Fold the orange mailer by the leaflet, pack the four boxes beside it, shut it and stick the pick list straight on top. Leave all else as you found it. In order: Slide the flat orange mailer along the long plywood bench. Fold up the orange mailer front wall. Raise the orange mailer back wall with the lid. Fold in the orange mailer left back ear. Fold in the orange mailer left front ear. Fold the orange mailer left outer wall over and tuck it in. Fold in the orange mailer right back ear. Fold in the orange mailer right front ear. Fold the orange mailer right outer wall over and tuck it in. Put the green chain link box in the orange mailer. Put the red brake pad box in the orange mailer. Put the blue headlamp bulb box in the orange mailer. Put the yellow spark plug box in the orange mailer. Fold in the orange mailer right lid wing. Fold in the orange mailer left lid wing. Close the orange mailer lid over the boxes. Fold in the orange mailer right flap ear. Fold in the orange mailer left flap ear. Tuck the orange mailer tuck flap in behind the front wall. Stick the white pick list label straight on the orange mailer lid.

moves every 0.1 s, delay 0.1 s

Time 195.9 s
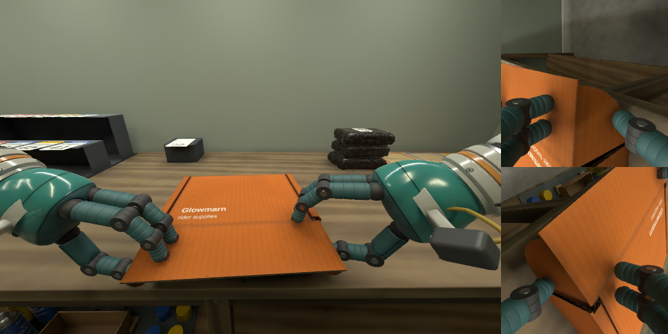C523 R521546299431564532442423528050t500466645i512533646m488533646e625481255 L465547290576564497436576502050t500533646i512467647m488465646e366503240 E498523

L500504500
hold
Li500501500
L500503500
hold
Lt500499500i500502500
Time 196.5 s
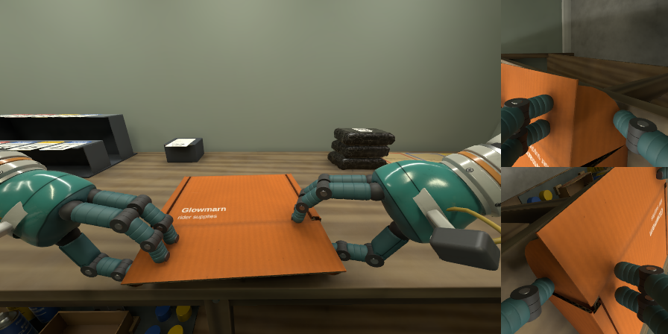C523 R521546299431564532442423528050t500466645i512533646m488533646e625481255 L464547290577564497436577503051t500533646i512466647m488464646e366503240 E498523

L501503500t500498499i500503499m500504500
Lm500505500
Li500503500
Lt500498500i500504500
L501504500499500500500t500497500i500505500m500506500
L501504500499500499500
L501504500500500499500t500499500i500503500
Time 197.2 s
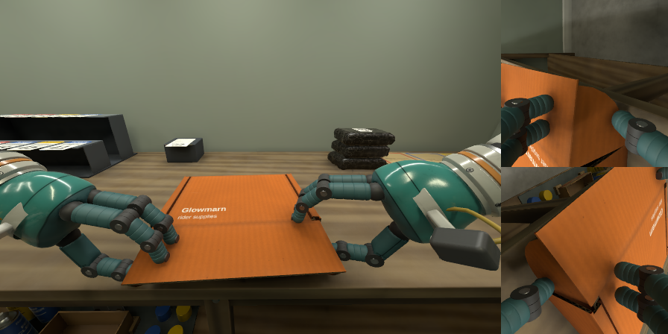C523 R521546299431564532442423528050t500466645i512533646m488533646e625481255 L465547290577563497437577502049t500531645i512467647m488463646e366504239 E498523

L501505500500500499500m500505500
L501505500499500498500t500501500i500502500
L501504500499500498500m500504500
L501504500
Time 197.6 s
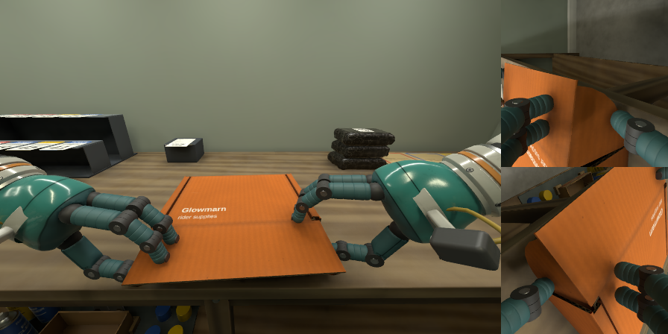C523 R521546299431564532442423528050t500466645i512533646m488533646e626481255 L465548290580560497440580502049t500531645i512466647m488463646e366505238 E498523

L501505500500500499500t500501500
L502505499500500498500i500502499
L502504499499500498500
L501504500499500499500t500498500i500504499m500506500
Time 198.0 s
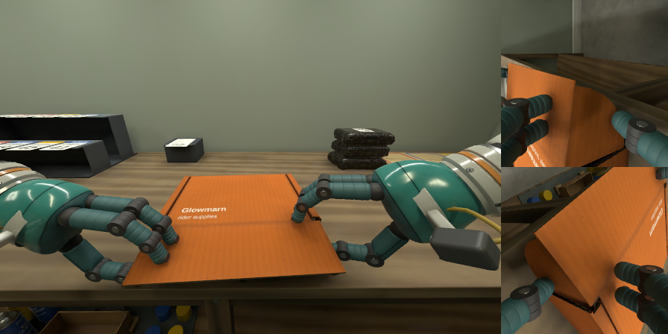C523 R521546299431564532442423528050t500466645i512533646m488533646e626481255 L465548290582558497442582502050t500532645i512466646m488463646e367507237 E498523

Rt500501501 L501504500499500499500t500497500i500506500m500507500
L501503500500500501500t500496500m500508500
L501503500500500504500t500498500i500505500
L501503500500500505500t500499500i500504500m500506500
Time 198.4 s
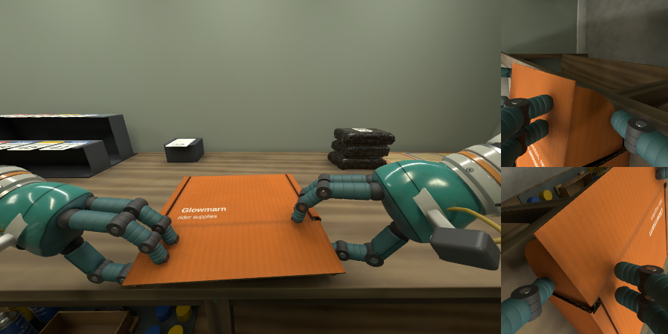C523 R521546299431564532442423528050t500466646i512533646m488533646e626481255 L465548290582557497443582502049t500531645i512467647m488463646e367506237 E498523

L500504500499500505500i500503500
Rt500500499 L500504500499500505500t500501500i500502500m500505500
L500504500500500505500
L501504500500500504500m500505500
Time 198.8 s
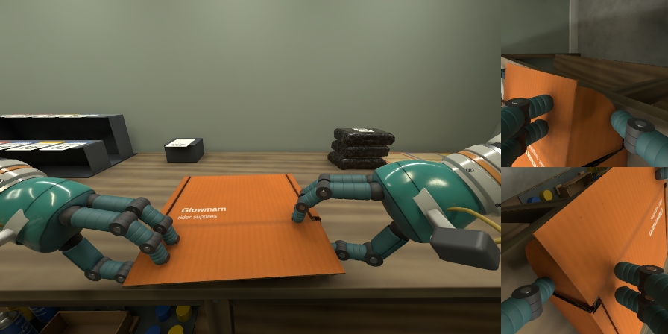C523 R521546299431564532442423528050t500466646i512533646m488533646e626481255 L465548290579561497439579503050t500531645i512466647m488462646e366505239 E498523

L501505500499500503500
Lt500503500i500501500m500506501
Rt500501500 L500500501500500500500m500507501
Lm500508501
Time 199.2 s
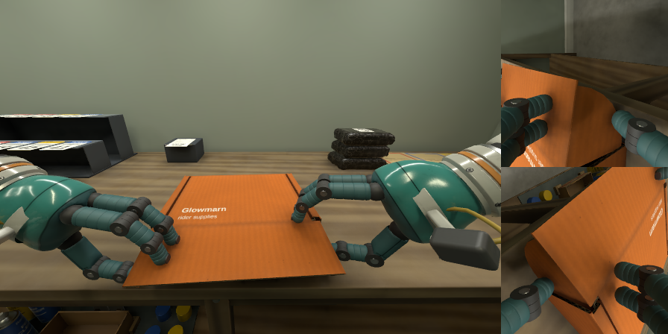C523 R520546299431564532442423528050t500465645i512533646m488533646e626481255 L465548290578563497437578503052t500533645i512466647m488462646e366504239 E498523

Lm500508500
Li500502499m500508499
Lm500508499
Lm500509499
L500504500i500501500
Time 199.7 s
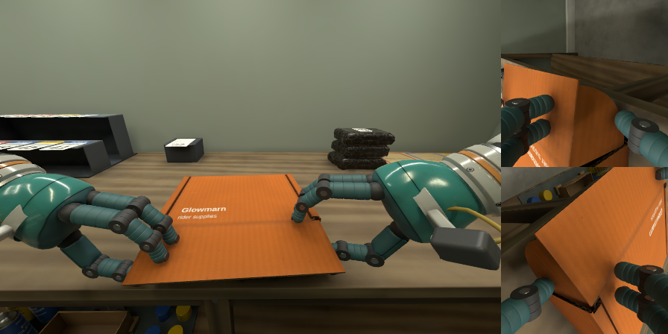C523 R521546299431564532442423528050t500466645i512533646m488533646e625481255 L465547290578562498438578503051t500534645i512467646m488464647e366504239 E498523

L501505499499499500500m500510499
L501506499498499499500
L501505499499500499500m500511499
L501505500499500499500
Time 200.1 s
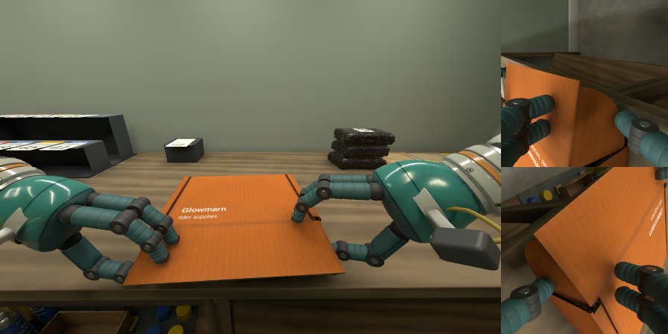C523 R521546299431564532442423528050t500466645i512533646m488533646e625481255 L465548290580560498440580503051t500534645i512467646m488464647e366505238 E498523

L501505500499500499500m500512499
L501505499499500499500
L501505499499500499500m500513499
L501505500499500499500i500500501
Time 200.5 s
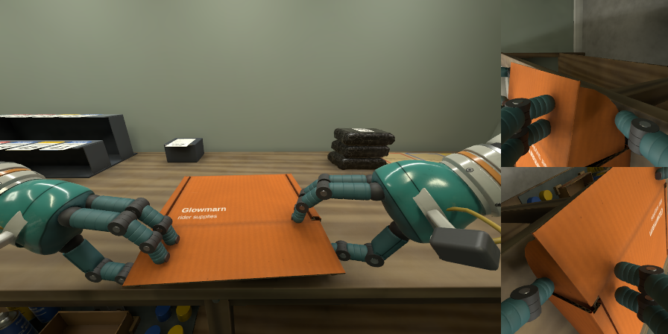C523 R521546299431564532442423528050t500466645i512533646m488533646e625481255 L465548290582558498442582502051t500535645i512468646m488465647e367506237 E498523

L501505500499500499500t500499500m500513499
L500504500499500501500m500514499
L500504500499500503500t500499501
L500504500499500505500
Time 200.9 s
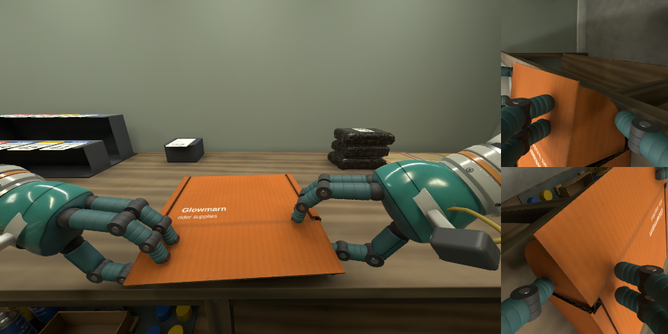C523 R521546299431564532442423528050t500466645i512533646m488533646e626481255 L465548290582557498443582502051t500534645i512467647m488465647e367507237 E498523

L500504500499500506500m500515499
L500504500500500506500i500500499m500515498
L500504500499500506500m500516498
hold
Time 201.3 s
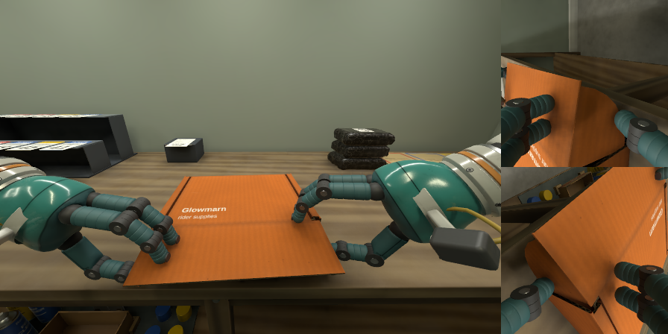C523 R521546299431564532442423528050t500466646i512533646m488533646e626481255 L465548290578562498438579503051t500534646i512467646m488465647e366504239 E498523

L500506500499500503500t500500499
Lm500517497
hold
Rt500502500
Lm500518497
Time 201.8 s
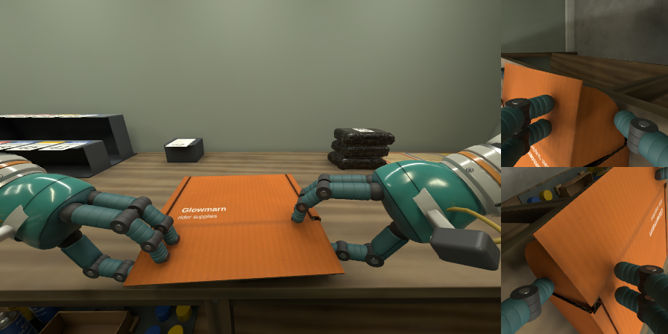C523 R521546299431564532442423528050t500466646i512533646m488533646e625481255 L465547290578562498438578503050t500534645i512467646m488465647e366504239 E498523

hold
Rt500501500
R499501502498500495500 L500503499498500506500m500518497
R499501504494500487500 L499498498498500512500m500519497
R499499504492500483500 L499496498498499516500
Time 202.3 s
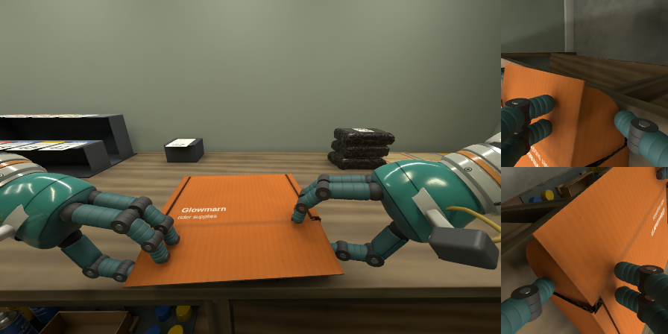C523 R520546300434569531438427530049t500466646i512533646m488533646e623479259 L465547290575566498434575503050t500534645i512467646m488467647e366502241 E498523

R499497503492500482500 L499497498499499517500
R499495501492500482500t500499500 L499499497499499516500
R498495501492500482500 L499501496499499516500m500514497
R497496502491499482500m500498501 L500502496499499516500m500513497
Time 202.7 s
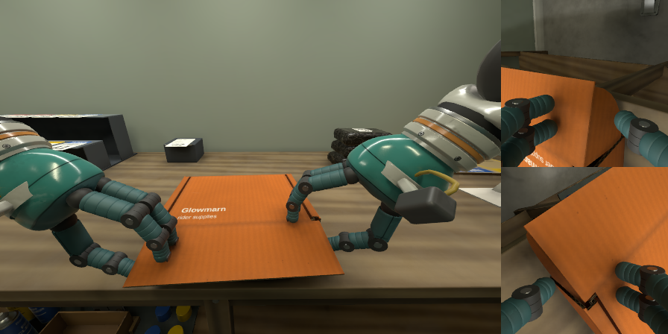C523 R520544300452585522424447537050t500467646i512534646m488534646e617475267 L465545289561579499421561502048t500534645i512467646m488470647e368497247 E498523

R497496503491500481500i500500501m500498501 L500502497499499517500
R495497503491500481500 L501503496499498517500m500511497
R494497503491500481500 L504504496499498516500m500510498
R493498503491500482500 L505505497499498516500m500509499
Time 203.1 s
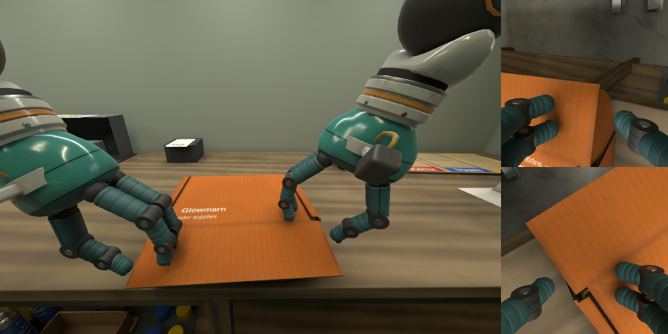C523 R519541301479597509412477542049t500466646i512533647m488532646e601469282 L465544288541591501409541500047t500534645i512467646m488472645e374494259 E498523

R492498504492500482500 L506504497499498516500m500506500
R485500508493500485500i500501500m500503501 L507503497499498516500m500503501
R476501514496500491500i500503500m500505501 L508503497500498516500m500500502
R471503519498500496500m500507502 L509504497500498516500m500496504
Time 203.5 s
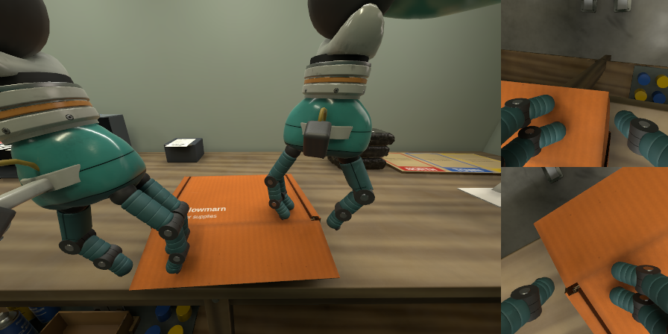C523 R515539303501600499410502543046t500466646i512530646m488528646e584467291 L468544287520598502402520497044t500534645i512467646m488479643e385494271 E498523

R469503521i500505501e464502511 L511505498501499514500m500492504
R477507515i500505501m500509502 L514508499503499511500m500487505
R490513507 L517512501504499508500m500483506
R498514503i500505501m500511502 L518515504505499506500m500482505
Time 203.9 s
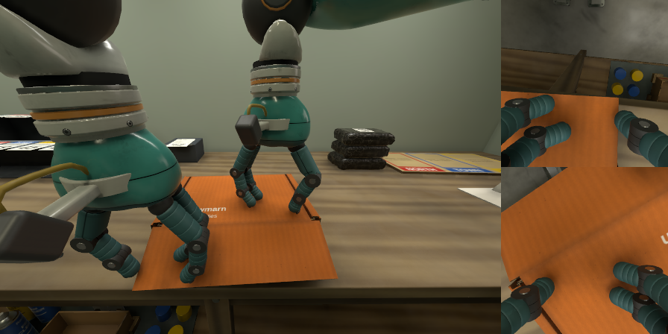C523 R505539310504600498410504543045t500466646i512530646m488527646e574467294 L473545286502600506400503496044t500534645i512467646m488479644e399495279 E498523

R500514501i500508502m500514502 L518516508506499504500m500483503
Rm500515503 L514515512507500502500m500485502
Ri500509503m500517503 L509514517507500501500m500484502
Ri500510503m500518503 L505511518505500501500m500484501
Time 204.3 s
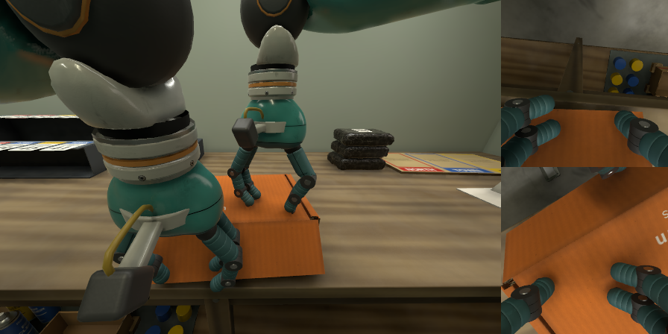C523 R505539311502600499410502543044t500466645i512529645m488526645e574468294 L479551288498599515400498496048t500534645i512467646m488470647e406498282 E498523

Ri500511503m500519503 L503507517504499500500m500486501
Rm500520503 L502505516503499500500m500488501
Ri500512503m500521503 L501504517503499500500
Ri500513503m500522503 L501502513
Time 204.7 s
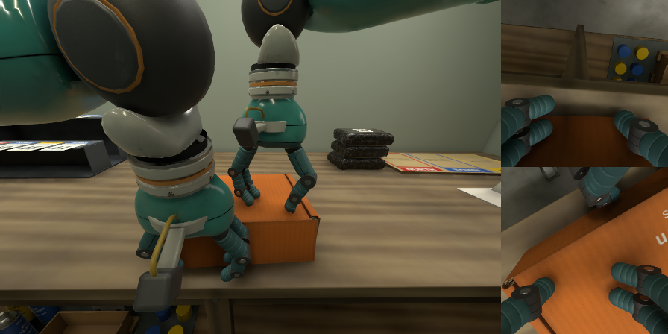C523 R505539311502600499410502543045t500466645i512530645m488528645e574468294 L480554293497598520400498496051t500534645i512467646m488464647e407499283 E498523

Rt500499500i500513504m500522503 L500501509m500493500
Ri500513504m500521503 Lm500494500
Rm500521502 L500500507501499500500m500495500
Rt500502500i500507502m500513502 Lt500499500i500501500
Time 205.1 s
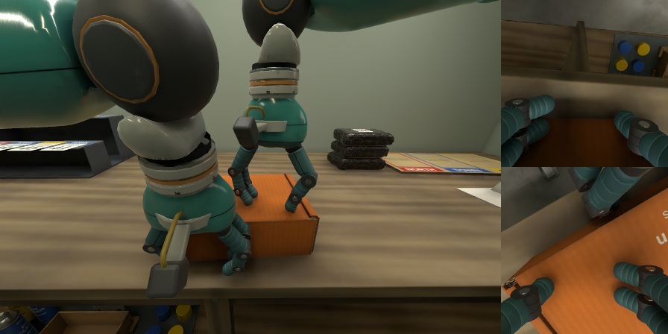C523 R505539311502600500410502543050t500465645i512532647m488533646e575467294 L480554295497598520400498496052t500534645i512467646m488462647e407499283 E498523

R500510501t500505500i500497501m500499501 L497490501t500490500i500509500m500509499
R502505501t500505500i500495500m500496500 L493475493t500489500i500511500m500512499
R506494501t500505500m500495500 L487461490t500495500
R512481501m500495500 L482454494t500496500m500510500e482465501
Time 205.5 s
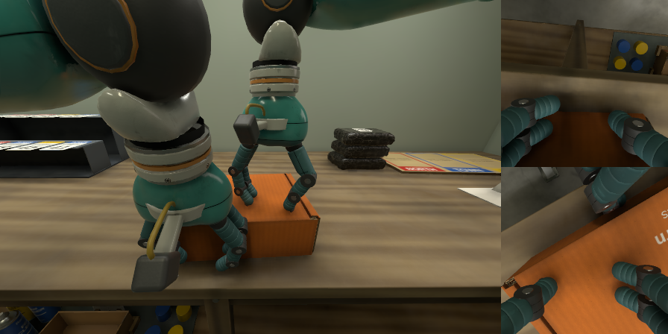C523 R505538310502600498410503543044t500470646i512530647m488533647e576467294 L478547292497598521400498496035t500525645i512475646m488471647e405493283 E498523

R517472502502497499500m500495500 L475456502501496497500m500505500e470455494
R524473503506493499500t500504499i500497499m500498499 L468465511503492493500m500504500e458464481
R528480503509490498500t500501500i500499500m500498500 L465480517504489490500t500496499i500503499e454482471
R530487504511488498500 L466492521504487488500t500499500i500500501m500501500e456498466
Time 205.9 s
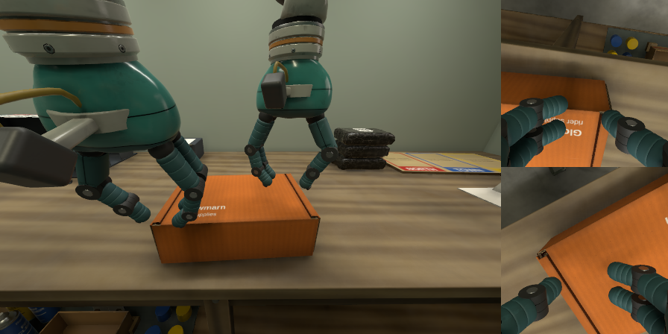C523 R514527311504600505407502536036t500474645i512526646m488527646e585459290 L467529295503597525401506488027t500523645i512478646m488477646e388479276 E498523

R532492504511487499500t500499500 L468500522504486488500t500497500i500501500m500502500e461506464
R533493504512486499500t500499500 L469501523505486488500t500501501i500500501m500501500
R532493504512486499500 L469500523505487488500
R532495503512487498500 L468502522505487488500
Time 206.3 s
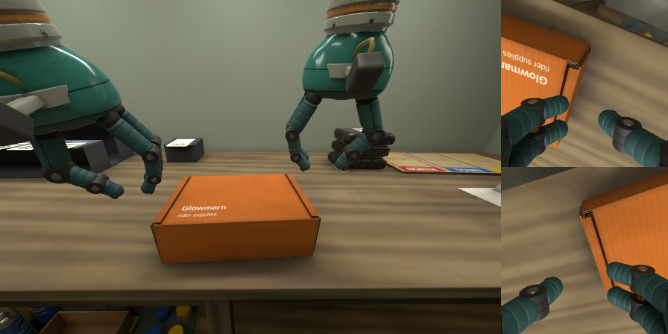C523 R528523313503597523401499517037t500473645i512526647m488527647e600455281 L453528305515593533408525469025t500521645i512479647m488479646e372480260 E498523

R532494503512487498500 L468501522505487488500t500501500
R531494504512487499500 L469501522505487488500
R522496503508491499500 L470501523505486488500
R510499501503496499500 L470501522505486488500
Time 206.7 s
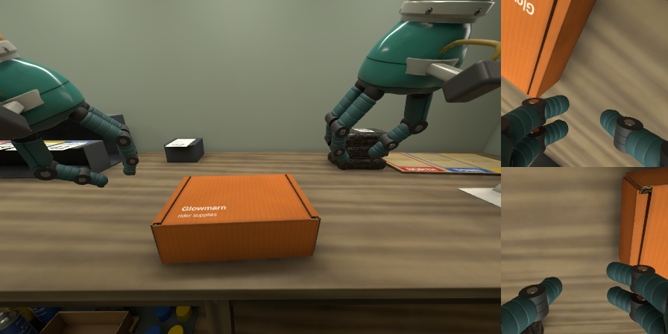C523 R542520315499591540400500498037t500473645i512526647m488527647e613454269 L440528315524587543423544454026t500522646i512479647m488479646e364478246 E498523

L469502522506487487500
L468502523506487487500
L469501522505486488500
L470500522505486488500
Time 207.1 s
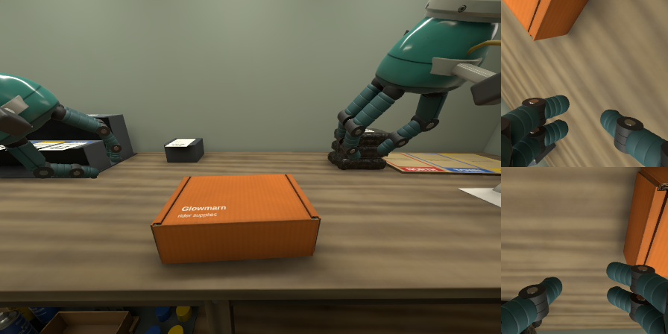C523 R543520315499591541400501496037t500473645i512526647m488527647e613454269 L426528326530578555444561444026t500522646i512479647m488479646e360476237 E498523

L470501522505487488500
L470501522505487488500
L470502522505486488500
L470501523505486488500
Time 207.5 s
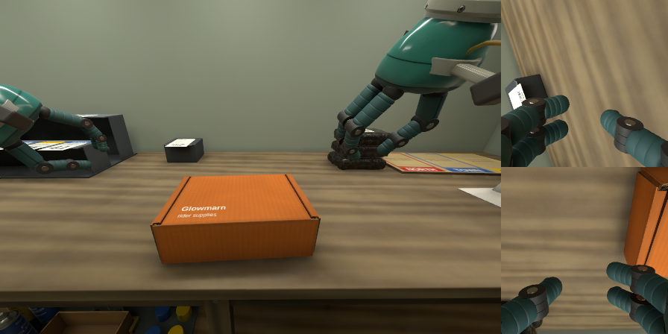C523 R543520315499591541400501496037t500473645i512526647m488527647e613454269 L415528335531569565465572440026t500522646i512479647m488479646e358477233 E498523

L471501523506487488500
L471501522506487488500
L470501522505486488500
L470501522505486488500e502512503
